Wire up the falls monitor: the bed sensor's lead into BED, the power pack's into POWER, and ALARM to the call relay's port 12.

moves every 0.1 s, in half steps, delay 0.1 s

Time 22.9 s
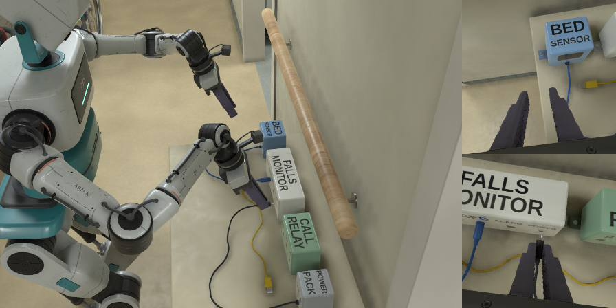C540 R513746489543590505511500401011e443695424 L492730574542591505511500401032e428699630

R507506503
R508506501
R508506501
R510504500
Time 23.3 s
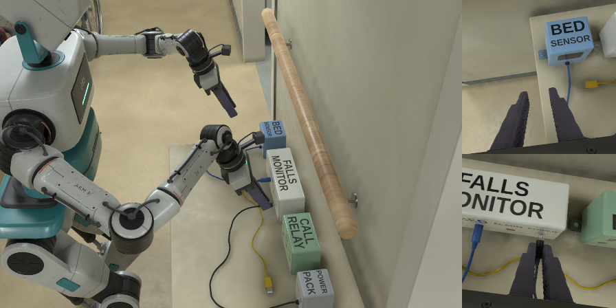C540 R514748490544590505511500401011e443695424 L492730575542591505511500401032e428699630

R510502500
R510500500
R508500501
hold
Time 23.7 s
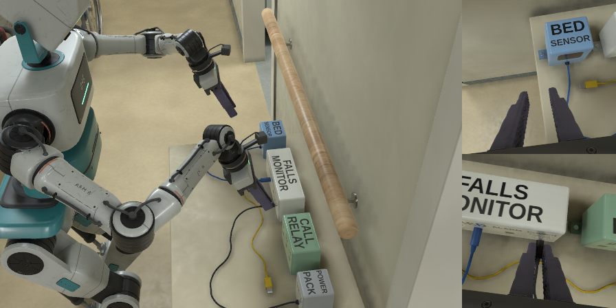C540 R515748490543590505511500401011e443695425 L492730574542591505511500401032e428699630

hold
R510500500
R514500502
R516500501
R519500503
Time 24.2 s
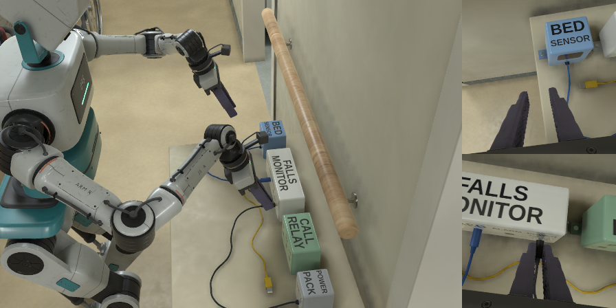C540 R516748490543590505511500401011e444695426 L492730574542591505511500401032e428699630

R519500503
R521500503
hold
R518500501
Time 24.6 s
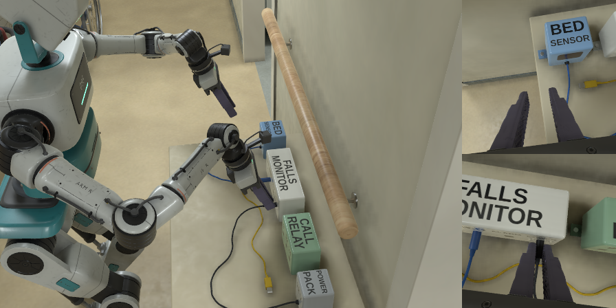C540 R517748490542591504511499401011e445695427 L492730574542591505511500401032e428699630

R514500502
R508500501
R504500501
R500500500
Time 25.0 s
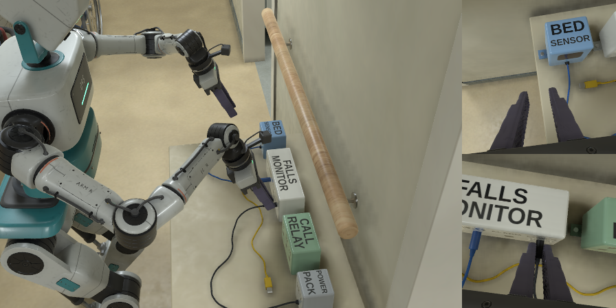C540 R517748490542591504511499401011e444695427 L492730574542591505511500401032e428699630

hold
hold
R500500500500500498521
hold
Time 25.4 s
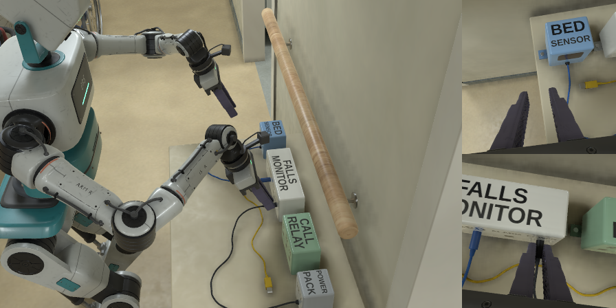C540 R517748490544590505511500401011e444695426 L492730575542591505511500401032e428699630

R500500500500500500500
hold
R498496500
R486480500
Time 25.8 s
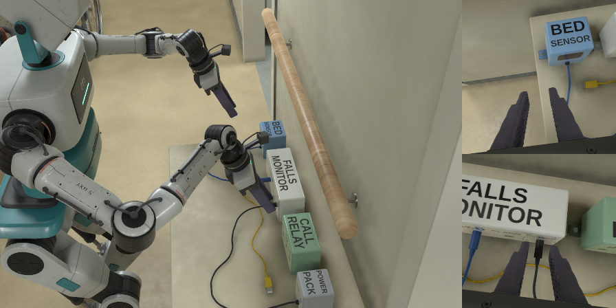C540 R517748490544590505511500401032e444695426 L492730574542591505511500401032e428699630

R472460501500498500500e497478484
R463448508500488500500
R461448521500478500500
R469462532500470500500
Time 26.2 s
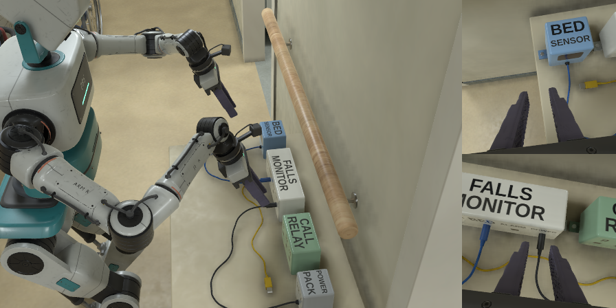C540 R511740491544589506515500401032e443692423 L492730574542591505511500401032e428699630

R478478538500464502500
R487486543500464502500
R489490544500464500500
R491494544500464500500
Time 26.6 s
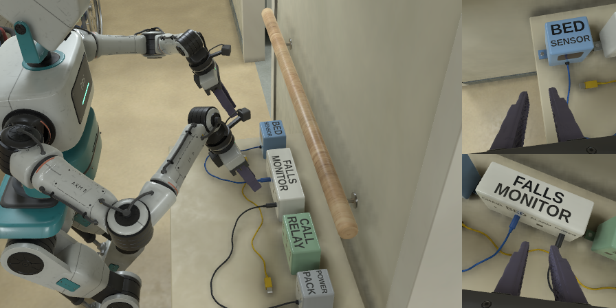C540 R506734498541590517539500408032e443690423 L492730574542591505511500401032e428699630

R493496544500464500500
R494498546500464500500
R496500545500464500500
R498502545500462500500
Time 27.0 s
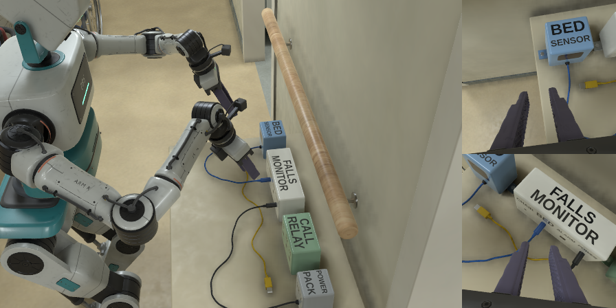C540 R504733508535590527562500422032e445690426 L492730575542591505511500401032e428699630

R498502545502464500500
R498502547502464500500
R498502545500464500500
R498502545500464500500e516494532
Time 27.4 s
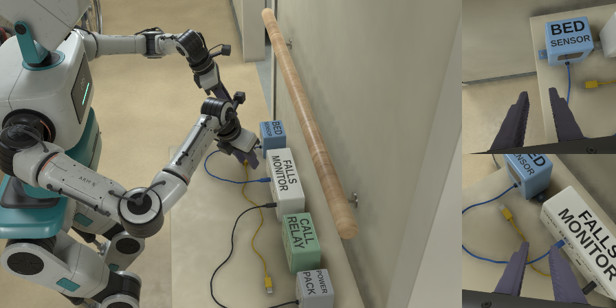C540 R503733518526590536582500442032e448690431 L492730574542591505511500401032e428699630

R495502543500464500500e516492534
R495502543500464500500
R495504543500464500500
R497510541502464498500
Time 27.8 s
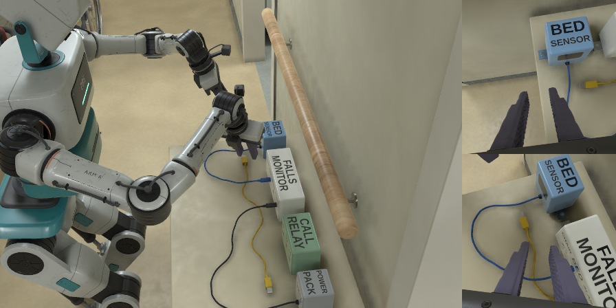C540 R503734528514590541594500467032e451689439 L492730574542591505511500401032e428699630

R496518537502464498500
R493528532500464500500
R493534528500466500500
R495534521500472500500
